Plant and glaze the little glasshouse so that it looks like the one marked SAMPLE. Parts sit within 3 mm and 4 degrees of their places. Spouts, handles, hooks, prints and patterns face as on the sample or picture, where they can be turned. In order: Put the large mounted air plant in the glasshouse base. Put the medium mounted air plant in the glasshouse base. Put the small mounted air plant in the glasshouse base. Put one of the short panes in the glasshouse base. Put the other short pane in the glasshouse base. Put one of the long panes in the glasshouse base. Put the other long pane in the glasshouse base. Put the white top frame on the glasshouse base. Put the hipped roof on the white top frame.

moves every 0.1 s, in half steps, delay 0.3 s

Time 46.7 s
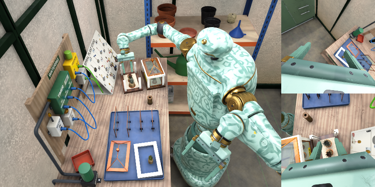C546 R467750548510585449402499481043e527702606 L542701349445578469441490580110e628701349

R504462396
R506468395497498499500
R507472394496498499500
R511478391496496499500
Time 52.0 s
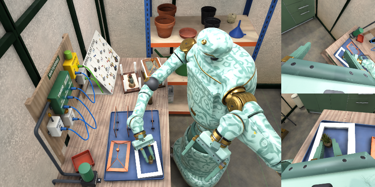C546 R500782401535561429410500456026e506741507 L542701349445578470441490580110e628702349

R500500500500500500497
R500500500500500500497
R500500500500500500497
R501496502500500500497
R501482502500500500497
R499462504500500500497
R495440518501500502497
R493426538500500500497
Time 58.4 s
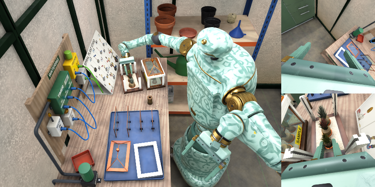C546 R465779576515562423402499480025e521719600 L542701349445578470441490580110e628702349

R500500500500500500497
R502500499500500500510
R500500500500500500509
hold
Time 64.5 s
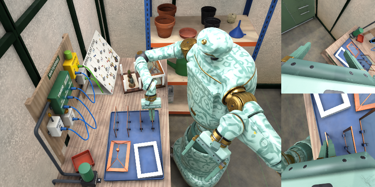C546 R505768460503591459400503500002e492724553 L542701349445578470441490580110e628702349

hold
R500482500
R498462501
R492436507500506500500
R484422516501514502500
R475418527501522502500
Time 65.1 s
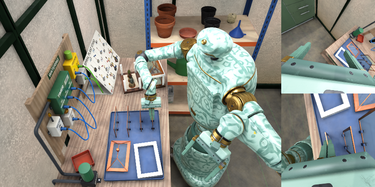C546 R505765460503591459400503500002e492724553 L542701349445578470441490580110e628702349

R469424535500530500500
R465430541500536500500
R464438543502538499500
R463448548502536499500
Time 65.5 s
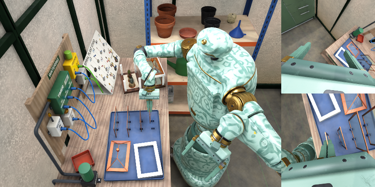C546 R501750464498591459401503512002e491715555 L542701349445578470441490580110e628702349

R461458553501536502500
R457468561501538502500
R455480567501536502500
R453496574500536500500
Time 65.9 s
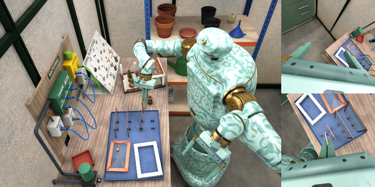C546 R493738473487591461407503537002e491708562 L542701349445578470441490580110e628702349

R452510583502536499500
R451516590503538501500
R453518595503538501500
R460512597501538502500
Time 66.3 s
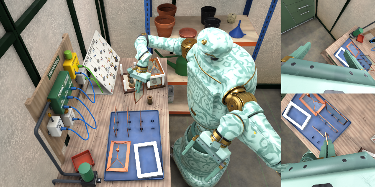C546 R483735488477591466420503561002e496705574 L542701349445578470442490580110e628702349

R469506597501536502500
R477496596503536501500
R483488596502536499500
R488482597502538499500
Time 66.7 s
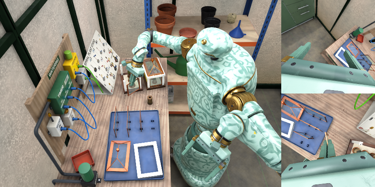C546 R474738507468591474440502580002e506705588 L542701349445578470442490580110e628702349

R491482595503536501500
R493486589501534502500
R496494579501530502500
R497510549502520499500
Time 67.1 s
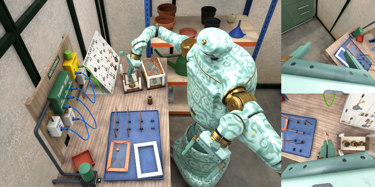C546 R470736528463591484463501593002e517702599 L542701349445578470442490580110e628702349

R499522521
R499520504500502500500
hold
hold
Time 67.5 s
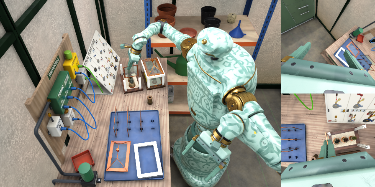C546 R469736541460591491480501598002e527699606 L543701349445578470441490580110e628702349

hold
R502506499
R502514499
R502518499
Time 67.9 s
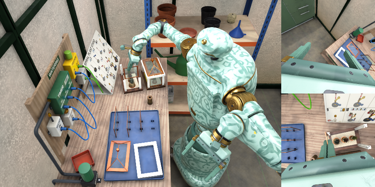C546 R469738541460591491481501598002e528700607 L542701349445578470441490580110e628702349

R502516499
R503514501
R501512502
hold
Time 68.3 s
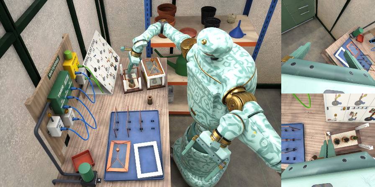C546 R469741541460591491481501598002e528700607 L542701349445578470441490580110e628702349

R500502500
hold
hold
R502514499
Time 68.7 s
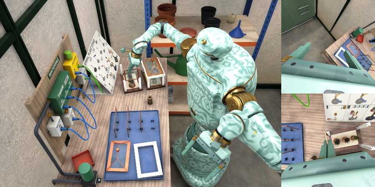C546 R469743541460591491481501598002e529700607 L542701349445578470441490580110e628702349

R502532499
R503548501
R501554502
R503556501
R502554499
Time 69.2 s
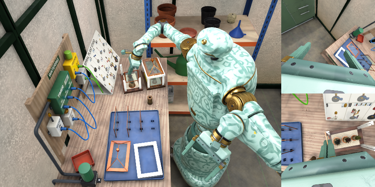C546 R469747541460591491481501598002e529701607 L542701349445578470441490580110e628702349

R502548499
R502542499
R502530499
R501518502
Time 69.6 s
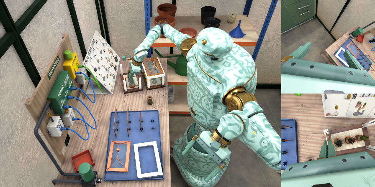C546 R469759541460591491481501598002e529702607 L542701349445578470441490580110e628702349

R501508502
hold
hold
R502502499500500500513
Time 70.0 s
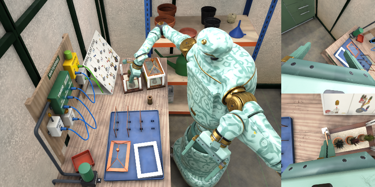C546 R469765541460591491481501598002e528704607 L542701349445578470441490580110e628702349

hold
R500500500
hold
R500494500
R503480501
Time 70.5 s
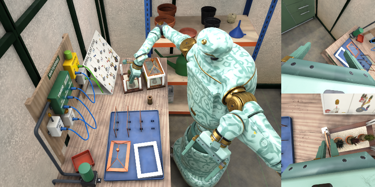C546 R469765541460591492481501598015e528704607 L542701349445578470441490580110e628702349

R507462502
R511440501
R511428494500496500500
R511440469500482500500
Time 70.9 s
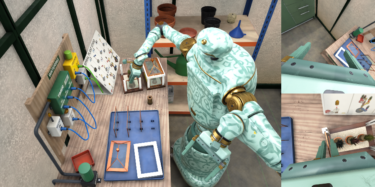C546 R469764541460591492481501598015e528703607 L542701349445578470441490580110e628702349

R512464439499470503508
R513484424499464503500
R512494420499462503500e455512473
R512498420499460503500
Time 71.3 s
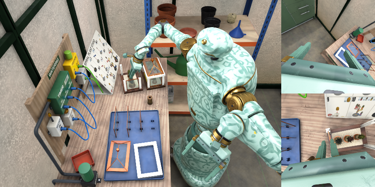C546 R472751539460591489476500597015e529701607 L542701349445578469441490580110e628702349

R512498422497462503500
R515500424496462501500
R514500422496462501500
R514500422496460501500
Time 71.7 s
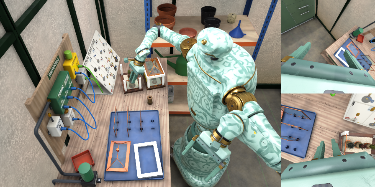C546 R474749523463590478450500587023e520704602 L542701349445578469441490580110e628701349

R514500422497462503500
R515500424497462503500
R515500424496462501500
R516500425496462499500
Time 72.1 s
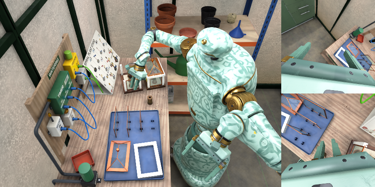C546 R477749506469589467428501570023e511708594 L542701349445578469441490580110e628701349

R516500425496462501500
R517500425496462501500
R517500425498462501500
R518502427497462499500
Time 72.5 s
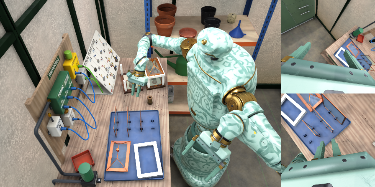C546 R480749490479588458412502547023e503711584 L542701349445578469441490580110e628701349

R519504429496462499500
R518512433496466499500
R516520440496470499500
R509530463498482501500
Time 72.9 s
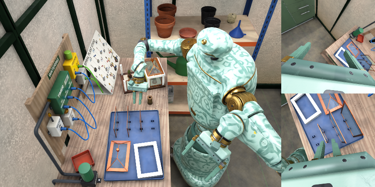C546 R484750474492588452402502521023e496713571 L542701349445578469441490580110e628701349

R503532484
R501520497
hold
hold
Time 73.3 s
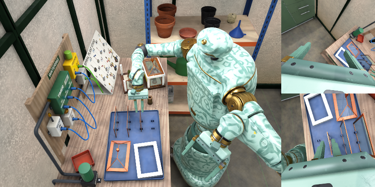C546 R487754462502587450400503500023e492716561 L542701349445578470441490580110e628701349

hold
R501514496
R500528494
R501536491
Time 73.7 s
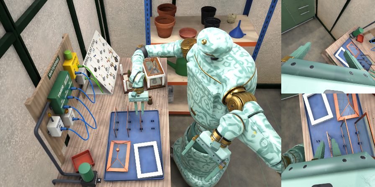C546 R487757462502587450400502500023e493718560 L542701349445578470441490580110e628702349

R501538491499500498500
R501534491
R502528493
R503514495
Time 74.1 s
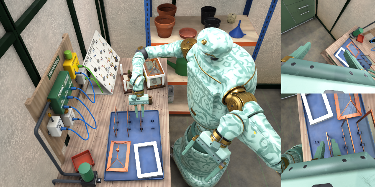C546 R487763460502587450400503500023e493720559 L542701349445578470441490580110e628702349

R502506499
R501500502
R501500502500500500477
R500498500
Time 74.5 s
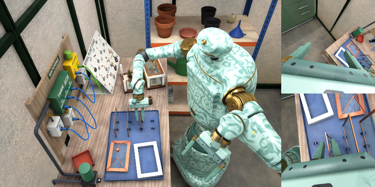C546 R487767459503586450400503500023e494724558 L542701349445578470441490580110e628702349

hold
hold
hold
hold
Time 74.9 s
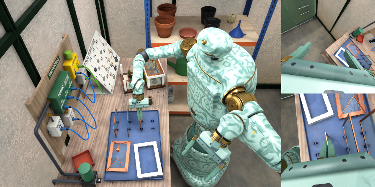C546 R487767459503586450400503500002e494724558 L542701349445578470441490580110e628702349

R500480500
R499460503500502500500
R497440518500506500500
R498432539500514500500
R497438566500524500500
R496450590500530500500
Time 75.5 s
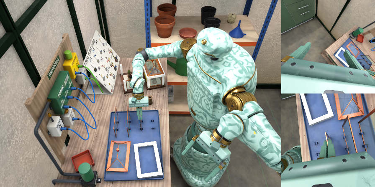C546 R487764459503586450400503500002e493722558 L542701349445578470441490580110e628702349

R493460601500534500500
R493464606501536502500
R486462606503538501500
R478458606502538499500
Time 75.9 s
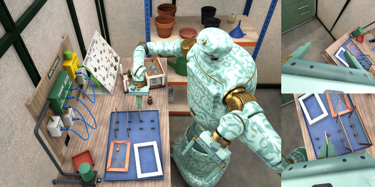C546 R486751472494586450401503516002e496715570 L542701349445578470442490580110e628702349

R470454600502536499500
R465452598500532500500
R458452596500532500500
R456454597503532501500
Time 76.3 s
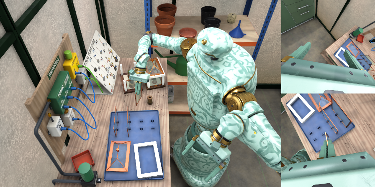C546 R483743494481586453409502541002e507709589 L542701349445578470442490580110e628702349

R460460602503532501500
R463470607502532499500
R468482609500534500500
R472490612501534502500
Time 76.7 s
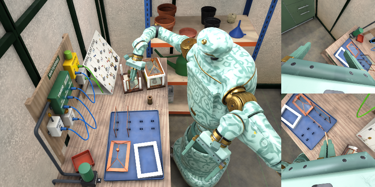C546 R475733514470586459421502561002e519702601 L542701349445578470442490580110e628702349

R476496613503532501500
R479502614503532501500
R482508613501532502500e563486519
R485510614500532500500e558496517
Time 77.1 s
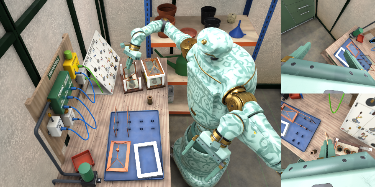C546 R468729536461586467438502578002e533698609 L542701349445578470442490580110e628702349

R484510613502532499500e548494512
R485514608503530501500e540492508
R487518601503528501500
R489518590501526502500
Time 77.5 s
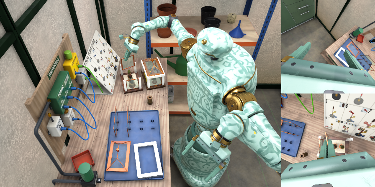C546 R463730560454586477457501590002e546695614 L542701349445578470441490580110e628702349

R494524559502518499500
R497526528
R498518507
hold
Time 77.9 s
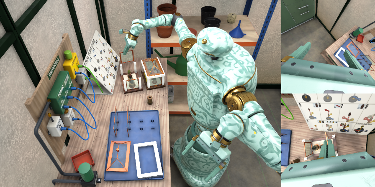C546 R460733581450586487477501597002e554693615 L542701349445578470441490580110e628702349

hold
hold
R502508499
R502516499498500501500
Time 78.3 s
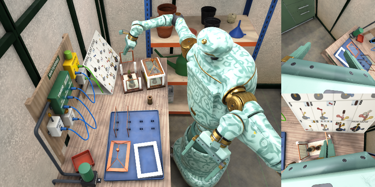C546 R460737585450586490480500598002e554693615 L542701349445578470441490580110e628702349

R502518499
R502516499
R502514499
R502512499
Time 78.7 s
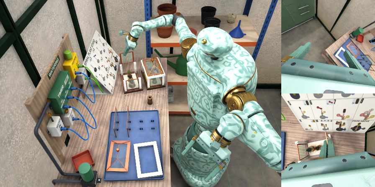C546 R460739585450586489480501598002e555693615 L542701349445578470441490580110e628701349

hold
hold
hold
R502516499
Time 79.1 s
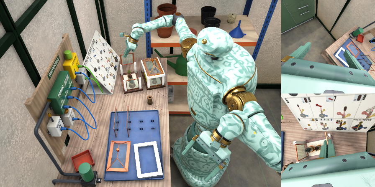C546 R460742585450586489480501598002e555693615 L542701349445578470441490580110e628701349

R502534499
R502546499
R502552499
R502556499
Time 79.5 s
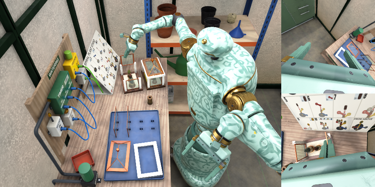C546 R460745585450586489480501598002e555693615 L542701349445578470441490580110e628701349

R502556499
R502550499e494512500
R502542499
R500528500
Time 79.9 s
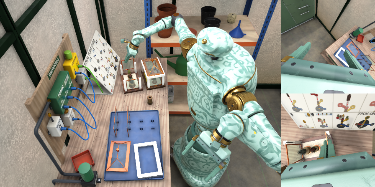C546 R460756585450586489480501598002e554694615 L542701349445578470441490580110e628702349

R500518500
R502508499
R502502499
hold
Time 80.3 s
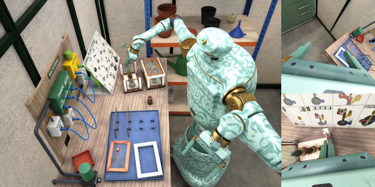C546 R460764585450586489480501598002e552696615 L542701349445578470441490580110e628702349

hold
R500500500500500500513
hold
R500500500
hold
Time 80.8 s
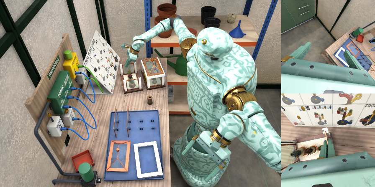C546 R460764585450586489480501598003e551696615 L542701349445578470441490580110e628702349

R504490501
R509474501
R511452501
R511434501
R506430481500494500500
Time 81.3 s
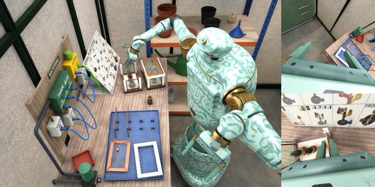C546 R460763585450586489480501598015e552695615 L542701349445578470441490580110e628702349

R500436448499482498500
R493450416499474496500
R488462399501468496500
R488472392501466496508
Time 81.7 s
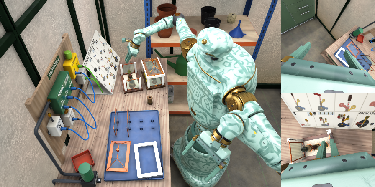C546 R462750582450586488477500597015e556693615 L542701349445578469441490580110e628702349

R489474390501464496500
R491476389501464497500
R492478391501464497500
R494478391499464498500
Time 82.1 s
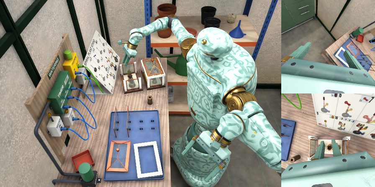C546 R460743561457588478455501589023e546695613 L542701349445578469441490580110e628702349

R497478387498464501500
R501480388498464501500e424512455
R504482389498462501500
R506482389498462501500
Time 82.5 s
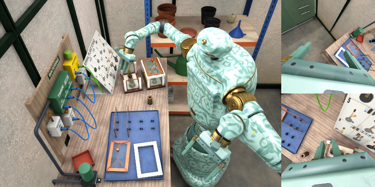C546 R459738538466588468434501575023e529700607 L542701349445578469441490580110e628701349

R509484387496464501500
R512486389495464504500
R514488388492464502500
R514492388490466503500
